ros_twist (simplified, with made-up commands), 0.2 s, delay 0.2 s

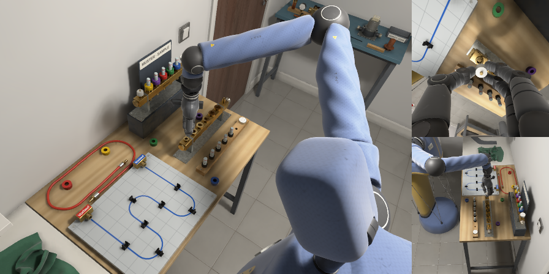R 729 -300 169, -1 -1 -100, 75 -66 0, 15, tips 0 -20 176, 15 18 178, -15 17 178. Camera 85 301 1118, 45 -49 -75, -67 -74 9

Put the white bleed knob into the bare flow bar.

twist: {linear: {x: 0.002, y: 0.006, z: -0.001}, angular: {x: 0.04, y: -0.03, z: 0.02}}
gripper: {position: 0.000}
thumb: {thumb_x: 0.000, thumb_y: 0.000, thumb_z: 0.000}
index: {index_x: 0.000, index_y: 0.000, index_z: 0.000}
middle: {middle_x: 0.000, middle_y: 0.000, middle_z: 0.000}
